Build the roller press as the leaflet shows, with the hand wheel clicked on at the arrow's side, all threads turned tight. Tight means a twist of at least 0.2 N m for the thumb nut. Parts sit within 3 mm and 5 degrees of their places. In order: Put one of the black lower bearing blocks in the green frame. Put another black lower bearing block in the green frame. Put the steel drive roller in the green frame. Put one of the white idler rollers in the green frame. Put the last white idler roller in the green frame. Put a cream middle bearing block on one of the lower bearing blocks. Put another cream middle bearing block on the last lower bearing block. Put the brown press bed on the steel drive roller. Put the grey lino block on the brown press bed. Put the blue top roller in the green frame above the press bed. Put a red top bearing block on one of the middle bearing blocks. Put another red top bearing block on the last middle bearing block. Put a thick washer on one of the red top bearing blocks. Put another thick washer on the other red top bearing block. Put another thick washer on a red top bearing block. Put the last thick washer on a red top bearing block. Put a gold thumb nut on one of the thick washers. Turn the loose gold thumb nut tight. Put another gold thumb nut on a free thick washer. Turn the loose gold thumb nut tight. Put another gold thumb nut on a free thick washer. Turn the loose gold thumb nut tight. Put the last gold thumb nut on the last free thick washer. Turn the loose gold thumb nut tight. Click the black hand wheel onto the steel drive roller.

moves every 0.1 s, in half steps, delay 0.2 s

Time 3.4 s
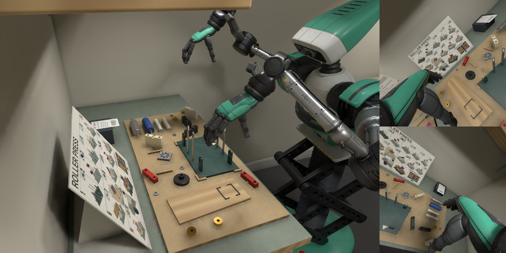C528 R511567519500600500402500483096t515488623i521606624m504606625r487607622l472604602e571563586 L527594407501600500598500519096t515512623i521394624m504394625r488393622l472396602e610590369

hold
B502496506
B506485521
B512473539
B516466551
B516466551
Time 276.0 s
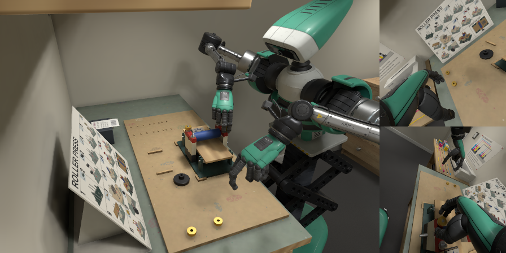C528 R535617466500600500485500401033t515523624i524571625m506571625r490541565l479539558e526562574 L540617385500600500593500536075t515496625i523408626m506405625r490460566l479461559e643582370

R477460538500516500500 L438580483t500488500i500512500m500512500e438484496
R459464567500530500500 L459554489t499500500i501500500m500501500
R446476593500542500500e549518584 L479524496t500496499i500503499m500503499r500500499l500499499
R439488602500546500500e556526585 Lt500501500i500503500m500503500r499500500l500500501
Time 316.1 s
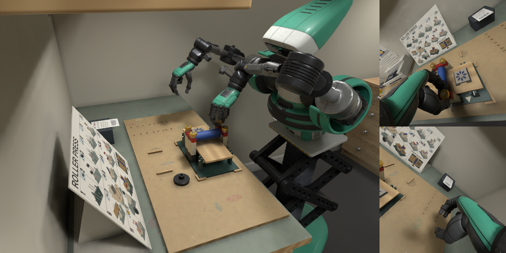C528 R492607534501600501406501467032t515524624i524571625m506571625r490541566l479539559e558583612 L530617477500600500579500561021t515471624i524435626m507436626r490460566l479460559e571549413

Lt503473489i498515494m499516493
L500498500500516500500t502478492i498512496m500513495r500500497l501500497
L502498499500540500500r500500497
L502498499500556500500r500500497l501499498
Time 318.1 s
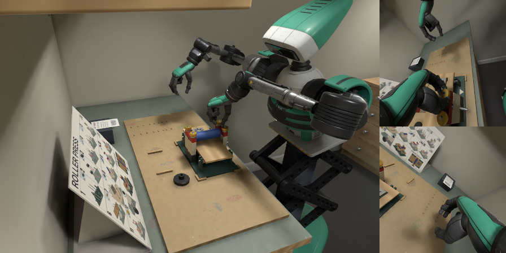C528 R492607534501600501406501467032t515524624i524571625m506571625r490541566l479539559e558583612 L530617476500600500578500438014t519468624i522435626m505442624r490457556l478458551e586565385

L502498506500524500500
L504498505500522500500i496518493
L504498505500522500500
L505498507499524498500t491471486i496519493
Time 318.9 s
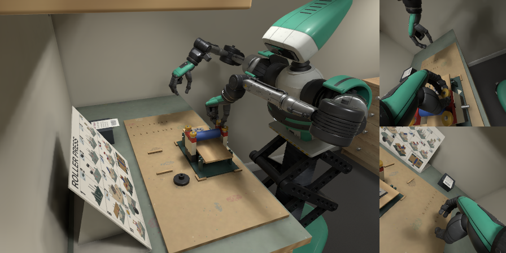C528 R492607534501600501406501467032t515524624i524571625m506571625r490541566l479539559e558583612 L530617476499600500564501423014t519468624i525436626m505442624r490457556l478458551e586569384

hold
L503498501t495474489i496517494m500507497
Lt495488496i498508498m500503499
Lt500501500i500501500m500500499
Li500499500m500499500
Lt499502500i500499500m500498500
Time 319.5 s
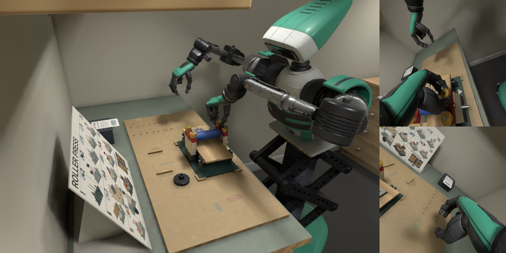C528 R492607534501600501406501467032t515524624i524571625m506571625r490541566l479539559e558583612 L530617476499600500564501423014t518468624i525436626m505442624r490457556l478458551e587569384

L503496501t499502500i500498500m500497500
L503480501t499503500i500497500m500496500
L498464494500494500500t499503500i499498499m501494500r500501502l500501501
L474460465500474500500t498507500i499494499m501488500r500502504l500502504
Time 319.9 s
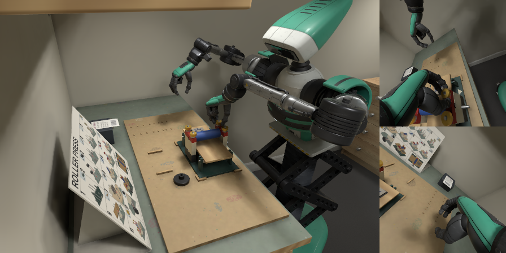C528 R492607534501600501406501467032t515524624i524571625m506571625r490541566l479539559e558583612 L530617476499600500564501423019t519471624i526433626m505440624r490457556l478458551e587569384

L449466432500452500500t498506500i499496499m501491500r500503505l501503504e527478491
L433478409499436498500t498504501i499497500m501495501r500501506l501502505e528480488
L425488400499428498500l500500503e521482493
L424494398498426501500t499501500r500500504l500500503e511484500
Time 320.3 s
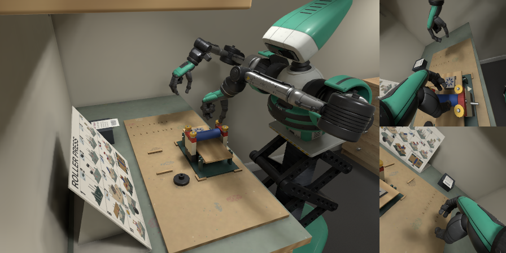C528 R492607534501600501406501467032t515524624i524571625m506571625r490541566l479539559e558583612 L523609467499600500580501440035t517478624i525428625m506428624r490459560l478461555e590565383

L423496396498426501500t499500500e503486503
L423498396498426501500r500500502l500500502
L424510398498426501500r500500502l501500502
L431540410498434501500
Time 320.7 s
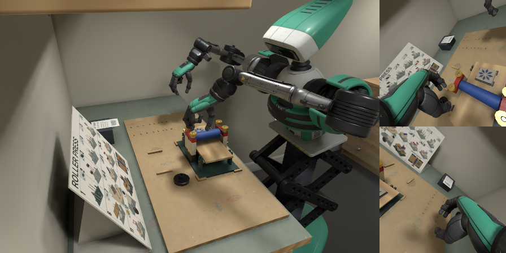C528 R492607534500600501406501467032t515524624i524571625m506571625r490541566l479539559e558583612 L508608446500600500599500488036t515479624i524428625m507428625r490460565l478461558e593562382

L442570425498444501500
L464602452497464499500e472528510
L486616478498484501500e478532505
L498602494
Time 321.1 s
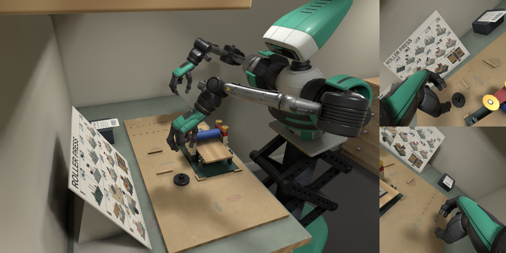C528 R492607534501600501406501467032t515524624i524571625m506571625r490541566l479539559e558583612 L495618428501600500595499531035t515478625i524428625m507428625r490459566l479461560e588564384

L500572500
L501536502500500500500
hold
hold
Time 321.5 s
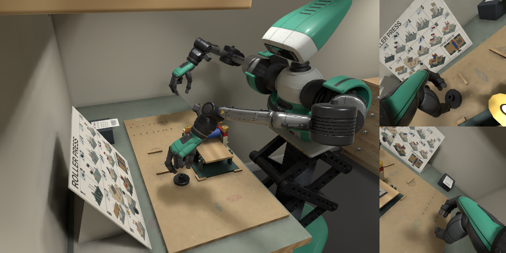C528 R492607534500600501406501467032t515524624i524571625m506571625r490541566l479539559e558584612 L494636426500600500594500534035t515478625i524428625m507428625r490459566l479461560e585570384

hold
L502514499
L501526497500498500500
L501532497
L500526500t500497500i500503500m500503500
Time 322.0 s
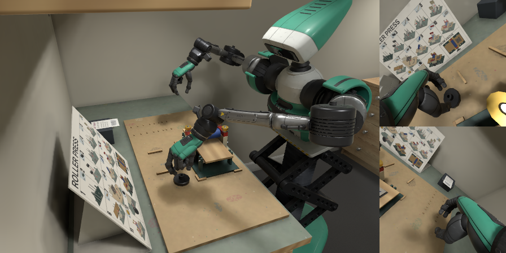C528 R492607534501600501406501467032t515524624i524571625m506571625r490541566l479539559e558584612 L494638426501600500594500535035t515478625i524428625m507428625r490459566l479461560e584572384

L500518500t500491500i500508500m500509500
L500510500t500487500i500512500m500512500
Lt500488500i500512500m500512500
L502504499t500492498i499503499m500503499r500500499l500500499
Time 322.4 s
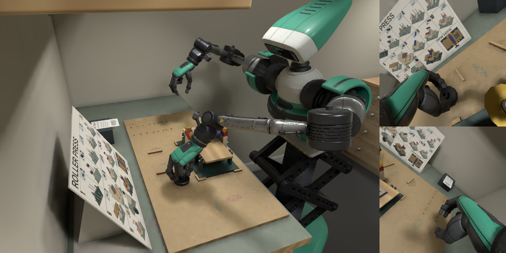C528 R492607534501600501406501467032t515524624i524571625m506571625r490541566l479539559e558584612 L494643426501600500594499535033t515477625i524429625m507430625r490459566l479461560e583574384

Lt501486496i499505498m499505497r500500497l500500497
Lt502482493i498507497m499508496
Lr500500497
Lt502485495i499508498r500500497l501499497
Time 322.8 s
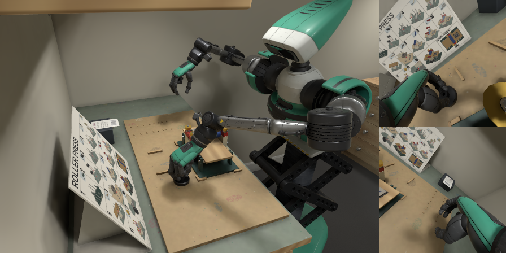C528 R492607534500600501406501467032t515524624i524571625m506571625r490541566l479539559e558584612 L494643426501600500594499535013t515468624i524439625m506439625r490459565l479461559e583574384

hold
Lr500500497
Lr500500497l500500498
hold
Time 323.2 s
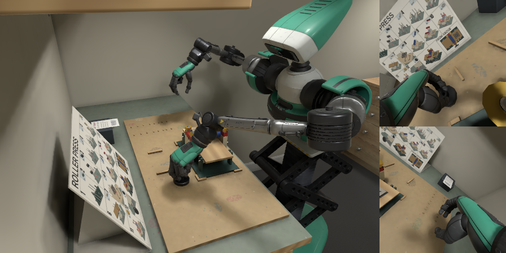C528 R492607534501600501406501467032t515524624i524571625m506571625r490541566l479539559e558584612 L494643426501600500594500535011t515466624i524440625m506441625r490460562l479460555e583574384

Lt501485495r500499497l500500498
hold
hold
Lr499499498l500499499
hold
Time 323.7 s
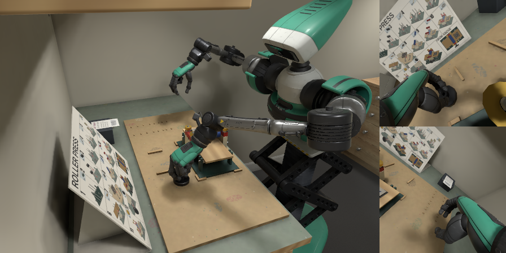C528 R492607534501600501406501467032t515524624i524571625m506571625r490541566l479539559e558584612 L494643426501600500594500535010t515466624i524441625m506441625r490459558l479460553e583574384

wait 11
Re503494501
hold
hold
hold
Re500504500
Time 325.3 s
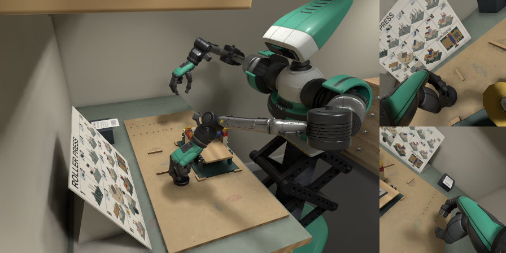C528 R492607534500600501406501467032t515524624i524571625m506571625r490541566l479539559e558583612 L494643426501600500594500535010t515466624i524441625m506441625r490458556l478459551e584574385

Re500504500
R500500500e501502502
Re524444505
R501498491491498499500t500493500i499506500m500506500e505502502 L500498500
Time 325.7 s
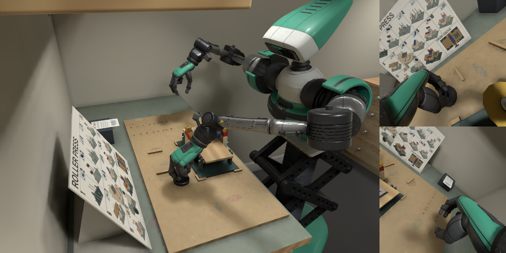C528 R492607534501600501406501467032t515524624i524571625m506571625r490541566l479539559e558583612 L494643426500600500593500535010t515466624i524441625m506441625r490458556l478459551e583574385

R498492470477492501500t500488500i499511500m500511500e509506505 L500488500
R499486446458484503500t500483500i500516500m500516500e514508507 L500468500505498502500
R498482423441476504500t500483500i500516500m500516500e518510507 L503442503517496504500
R497478410428474505500 L506430504531492502500
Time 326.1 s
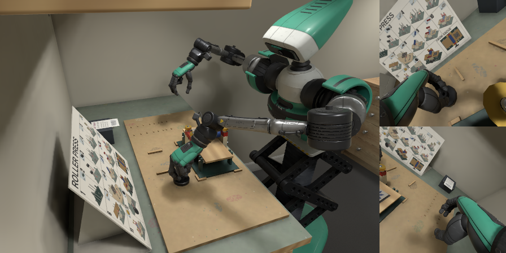C528 R492607531500600494407498465043t515518624i524576625m506576625r490541566l479539559e559584612 L494643426501600500593499535011t515466624i524440625m506441625r490458556l478459551e584574385

R497478406424472504500m500506500 L509436507545490503500
R494478405424472504500e490506496 L509446507552488504500
R493480401422472505500e471498488 L509450507554486503500
R493482403424472504500e452498475 L509450507554486503500
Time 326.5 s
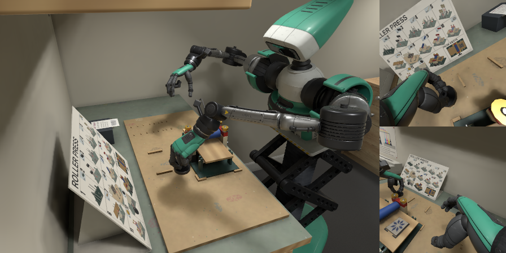C528 R492602512504587451415477453075t515502624i524592625m506592625r490541566l479539559e561585613 L495631428498598519592494540011t515466624i524440625m506441625r490458556l478459551e590572381

R491484408428476505500e435534465 L509452507552486504500e540512476
R488482405427476503500e435688428 L509458507549488503500t500486495i498508497r500499500l500499499
R485480389415474504500 L510452509545488505500
R478484377393470498500 L512462508545488503500
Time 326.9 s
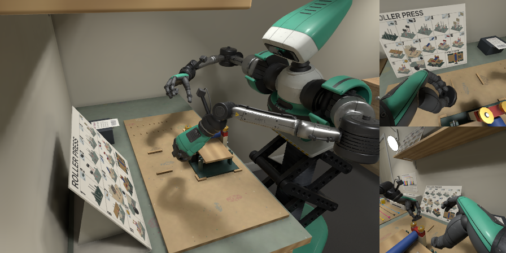C528 R492599495514560421424456453076t515501624i524592625m506592625r490541566l479539559e554585610 L497621430492586550588483544011t515466624i524440625m506441625r490458556l478459551e599576375

R459476394379476491500 L508460508549488503500
R438478431374488484500e522864280 L508458509554488503500
R419488484390502477500e560810309 L511454511554486505500
R418510526 L513452514554486505500
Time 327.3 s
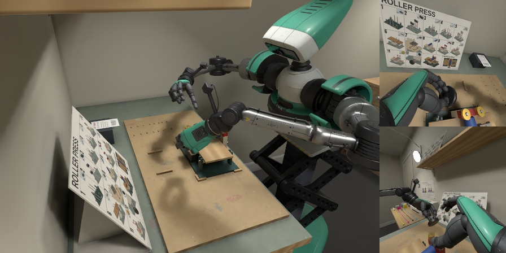C528 R500596471533548418441443443076t515501624i524592625m506592625r490541566l479539559e538600596 L498611433482562577585470544011t514466624i523441625m506441625r490457556l478458551e606579372

R447524533461514484500 L513452516554486505500
L512452519554486505500
L504460531547488504500e510504498
L493470549538492503500e484490504
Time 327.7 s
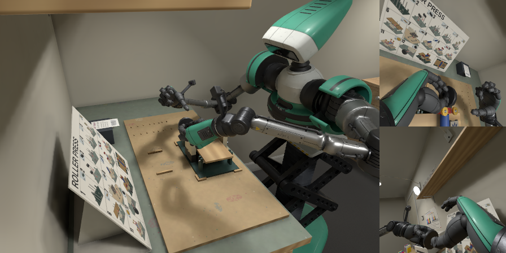C528 R490593468534502406434429475076t515501624i524592625m506592625r490541566l479539559e546639572 L500600437472527592582457538011t514466624i523441625m506441625r490457556l478458551e613583370

L489482555522496501500e471486508
L488494544509498501500
L494500527
L498498510
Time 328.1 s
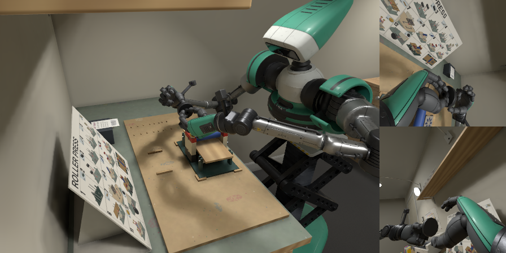C528 R491593467534501406434429475076t515501624i524592625m506592625r490541566l479539559e546639571 L499592445465501594581450531011t514466624i523441625m506441625r490457556l478458551e611582370

hold
hold
R505500491499502498500
R509502481
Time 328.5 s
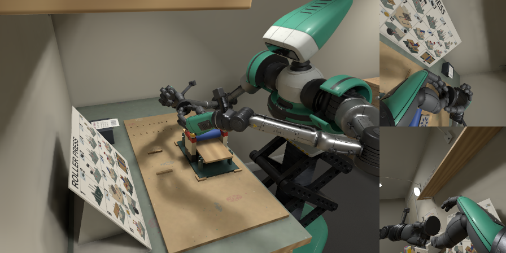C528 R491593467535501406434429475076t515501624i524592625m506592625r490541566l479539559e546639571 L498592449465500594581450531011t514466624i523441625m506441625r490457556l478458551e609581371

R513504470497502499500e508520473
R516500465e506522467
R516500465e502514473
R513498469499500498500e497504482
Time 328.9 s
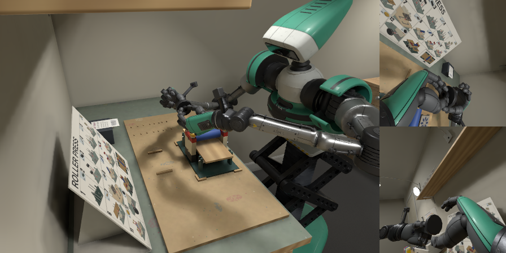C528 R492593464534500406433429476076t515501624i524592625m506592625r490541566l479539559e547641569 L498592449465501594581450531011t514466624i523441625m506441625r490457556l478458551e609581371

R510498476e497502488
R506500484e499502492
R503500492e500500496
Re499500498
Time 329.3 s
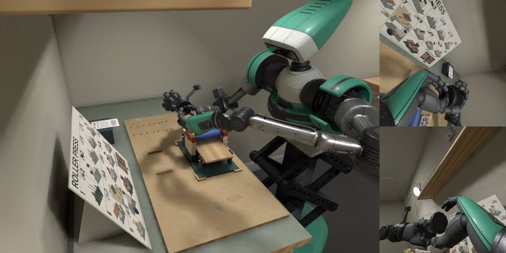C528 R494593458533499406433430477076t515501624i524592625m506592625r490541566l479539559e547643564 L498592448465501594581450531011t514466624i523441625m506441625r490457556l478458551e609581371

hold
Rt500504500i500495500m500497500
Rt500510500i500490500m500492500
Rt500513500i500486500m500488500
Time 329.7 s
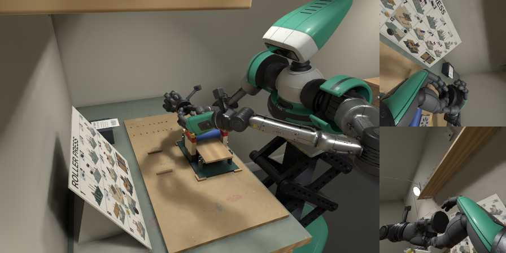C528 R495593456533499406432430477076t515501624i524592625m506592625r490541566l479539559e547643564 L498592448465501594581450531011t514466624i523441625m506441625r490457556l478458551e609582371

Rt500513500i500488500m500488500 Lt502486496
Rt500504500i500495500m500494500
Rt500499500i500500501m501500500
Rt501515499i499493500m500494499r500500499l500500499
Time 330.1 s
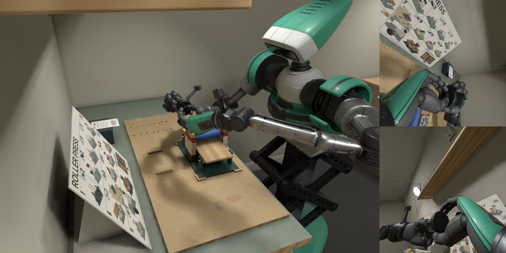C528 R495593456533499406433430477054t515512624i524580625m506581625r490541566l479539559e547643564 L498592448465501594581450531011t514466624i523441625m506441625r490457556l478458551e609581371

Rt503532494i499484498m500486497r500500497l500500497
Rt504543487i498477495m499479493l501500497
Rr500500497
Rt504543486i497475494m499477493r500500497l501501498
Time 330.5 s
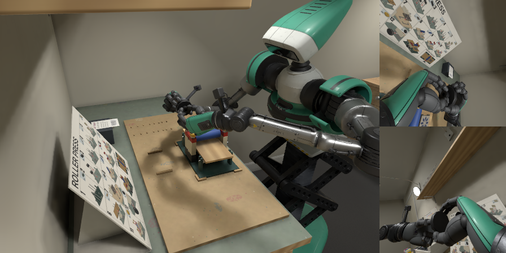C528 R495593456533499406433430477052t515513624i524580626m506580625r490541565l478539558e547643564 L498592448465501594581450531011t514467624i523441625m506441625r490457556l478458551e609582371

Rl501501498
Rt503541487i498477495m500479494r500500497l500500498
Rt502535490i498480496m500482495r500500497l500500498 Lt502489497i499506498m500505498
Rt502529493i498484497m500485496l500500498 Lt500496499i500502499m500502499
Rt501525495i498486498m500487497r500501497l500501498 Lt500501500i500499500m500499500
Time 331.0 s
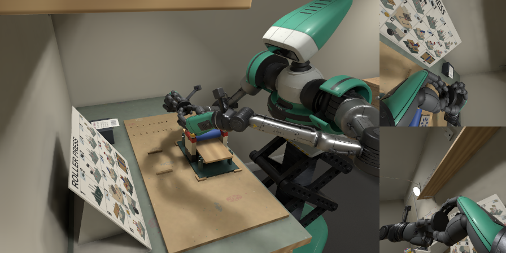C528 R495593456533499406433430477050t515514625i524579625m506579625r490540561l479540555e547643564 L498592448465501594581450531011t514467624i523441625m506441625r490457556l478458551e609582371

Rt501523496i498487498m500488498l500501498 Lt500501500i500499500m500499500
Rt501522496m500489498 Lt500502500i500498500m500498500
Rt501523496r500501499l500501499 Lt500502500i500498500m500497500
Rt502530494i498484498m500486497 Lt500506500i500494500m500493500r500501501l500501501
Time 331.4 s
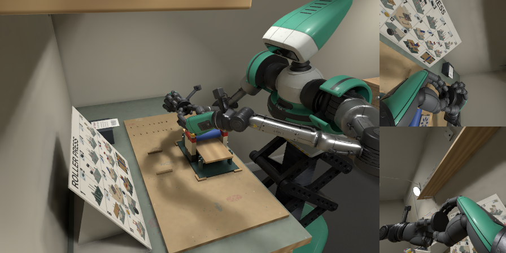C528 R495593456533499406433430477051t515513624i524579625m506579625r490541558l479540552e547643564 L498592448465501594581450531013t514468624i524440625m506440625r490457556l478458551e609582371

Rt503538490i498480496m500481495r499502499 Lt501506500i500493500m500491500r500501504l501503503
Rt504543487i498477495m500479494 Ll500501504
Lt501503500m500497500r500501507l501502504
Rt504542487i498478495m499480494 L503500497r500501505l501501505
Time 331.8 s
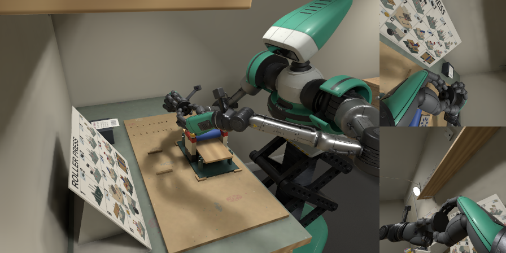C528 R495593456533499406433430477051t515513624i524578625m506579625r490542556l478542551e547643564 L498592448465500594581450531024t514473624i524434625m506433625r490458557l478459552e609581371

Rt504540489i497480496m499481495 L512500471r500501505l501501504
Rt503535491i497482497m499483496 L521500443r500500502l500500504
Rt502531493i498484497m500485496 L527498425r500500502l500500502
Rt502527495i499486498m501488497 L527498430
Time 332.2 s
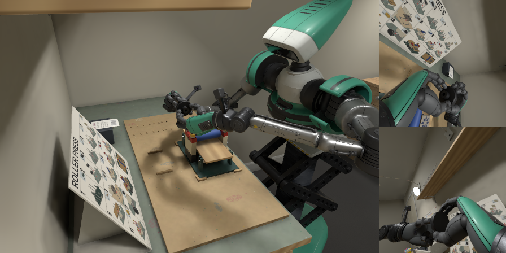C528 R495593456533499406432430477050t515514624i524578625m506579625r490543556l478542551e547643564 L499592446465501594581450531030t515475624i524431625m506430625r490459564l479461557e611582370

Rt502524496i499487498m501489497 L516498456
Rt502522496i498488498m500490497
Rt502521497i498489499m500490498
Rt502527495i498486498m500488497
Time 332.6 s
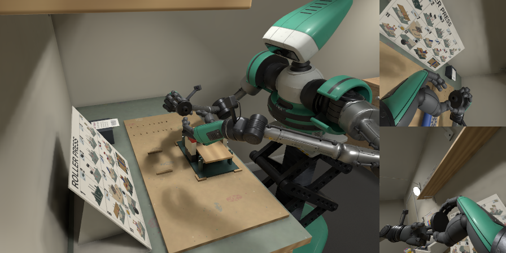C528 R495593456533499406433430477051t515513625i525578626m507579625r490543556l478542551e547643564 L504592433465501594581450531030t515476624i524431625m506430625r490460566l479461559e621586369

Rt503539490i498480496m500482495 B499500500
Rt504543487i498478495m499480494 B493500500
Rt504544487i497477495m499479494 B481500500
Rt505542487i497478495 B467500500
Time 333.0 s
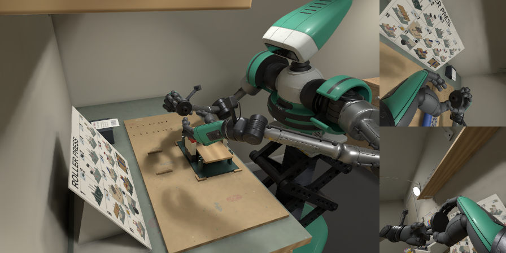C528 R495593456533499406433430477051t514513624i524578626m506579625r490543556l478542551e547643564 L504592433465501594581450531030t515476624i524431625m506430625r490460566l479461559e621587369

R512492503499500503500t504540488i497479495m500480494 B454500500
Rt504536491i498481496m500483496 B445500501
Rt503531493i498483497m500485497 B439500501
Rt503528494i499485497m500487497 B436500500
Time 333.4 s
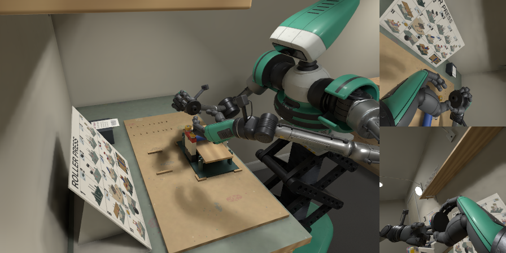C528 R506594460533499406433430477050t514514624i524578626m506579625r490543556l478542551e558643568 L514592437465501594581450530030t515476624i524431625m506430625r490459566l479461559e632587373

Rt502524496i499487498m501488498 B437500500
R501498502t502521497i499488498m501490498 B441500500
Rt502520497i498489498 B449500500
Rt502522496i498488498 B460500500
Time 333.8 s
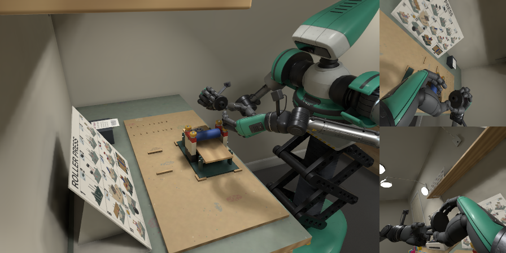C528 R528593468533499406433430477051t515513624i524578626m506579626r490543556l478542551e582643577 L536592445465501594581450531030t515476624i524431625m506430625r490459566l479461559e656587382

Rt503531493i498485497m500486496 B473500501
Rt504541488i498479495m499481494 B487500500
Rt505545486i497477495m499479494
hold
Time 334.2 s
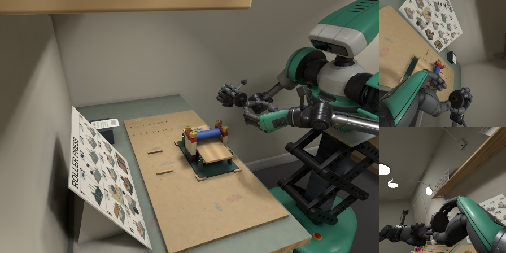C528 R547593475533499406433429477051t515512624i524578625m507579626r490543556l478542551e598643583 L555591452465501594581450531030t515476624i524431625m506430625r490459566l479461559e673586388

Rt504542487i497478495 L497502499
Rt504538490i498480496m500482495
Rt503532493i498483497m501484496
Rt502527495i499486498m501487497
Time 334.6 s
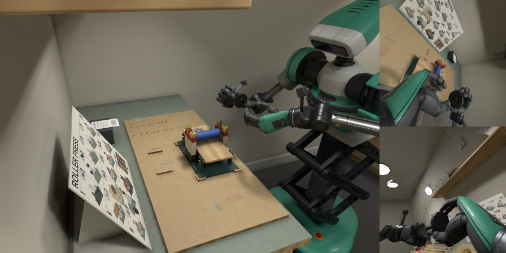C528 R547594476533499406433430477050t515513624i524578625m505579626r490543556l478542551e599643583 L556592452465501594581450531030t515476624i524431625m506430625r490459566l479461559e673587388

Rt502522496i499488498m501490498
Rt501519497i499489498m500491498
Ri498490498
Rt502526495i498487498m500488497
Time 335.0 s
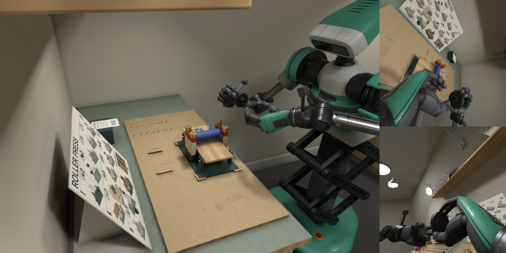C528 R548593476533499406433429477051t515513625i524578626m506579626r490543556l478542551e599643583 L556592453465501594581450531030t515476624i524431625m506430625r490459566l479461559e674587388

R501500502504500505500t503537491i498482497m500483496 L502500495494504502500
R502504504512500512500t504544487i498478495m500480494 L503502486485510506500
R502506506523500523500t504545486i497477495m499479494 L505506476474520511500
R506508508534500533500t504543487i497478495m499480494 L508506468461528516500
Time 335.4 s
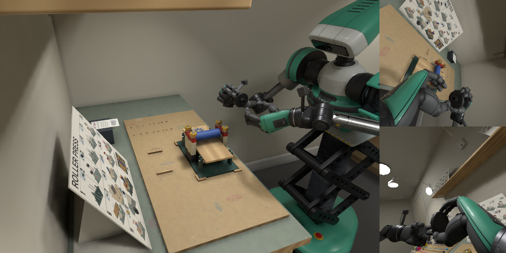C528 R548593476533500406434429476051t515513624i524578625m506579626r490543556l478542551e599643583 L556592452466502594581451531030t515476624i524431625m506430625r490459566l479461559e673587388

R507510510539502540500t504540489i497480496m500481495 L510506461454534520500
R507514510541502541500t504535491i498482496m501483495 L511506459452536520500
R506514508541502541500t503530493i498484497m501486496e468428546 L511508460452536520500
R506512508541502541500t503525495i498487498m500488497e470428541 L512508462452536520500
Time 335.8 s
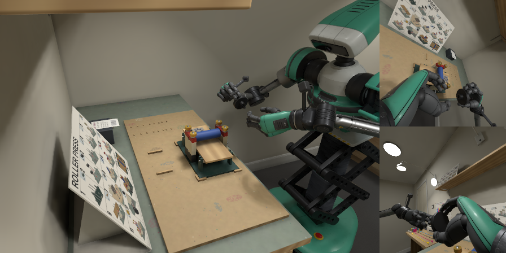C528 R548596477531523408447424463050t515513624i524578625m506579626r490543556l478542551e593634592 L558594447479519596589464527030t515476624i524431625m506430625r490459566l479461559e672588388

R508512509540500542500t502522496i498488498m500490498e475432533 L512508462450536521500
R510514509541500541500t502521497i498489498m500491498 L511510465450536521500
R508514508541502541500t501523497m500490498 L507512471452536520500
R509514507541502541500t502529495i498486498m500488497 L503516481452536520500
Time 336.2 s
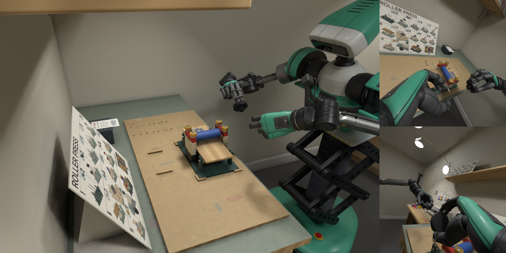C528 R549601480516559421472426439051t515512624i524578625m506579626r490543556l478542551e587620600 L562598437500553585599485509030t515476624i524431625m506430625r490459566l479461559e668588389

R511516506540500544500t503537491i498482497m500484496 L496522491452536520500
R510518504538502544500t503540489i498480496m500482495 L489528500450536521500e471488508
R510520502533504547500 L484534509452536520500e467488510
R512522502528504551500t503538490i498481496 L479536518452534520500
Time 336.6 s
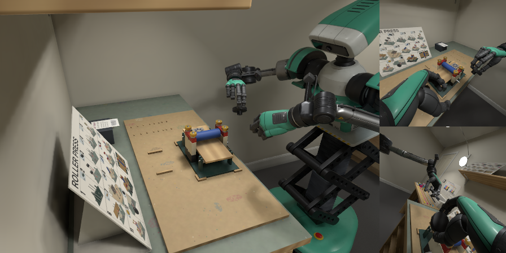C528 R550605482494581442492441419051t515513625i524578626m506579626r490543556l478542551e583608602 L563602432510579560599499485030t515476624i524431625m506430625r490459566l479461559e663586390

R513526499523502553500t503536491m500483495 L477540523452534520500
R512530497515502555500t502533492i498483496m500485496 L475544528451536523500
R511534495511502556500t502529494i498485497m500487497 L479540526457532521500
R510536493507502558500t502526495i498487498m500488497 L483530520467524514500
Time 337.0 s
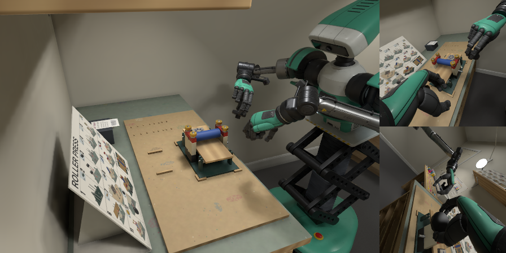C528 R550610483463583459508459409050t515513625i524578626m507579626r490543556l478542551e582604603 L559610433509596526592502460030t515476624i524431625m506430625r490459566l479461559e655585392

R510536493505502559500t502525495m500489497 L489518511478514509500
R510536493505502559500t502524496i498488498
R510536493506502560500i498487498 L501500502
R510536493506502560500t502530493i498484497m500486496
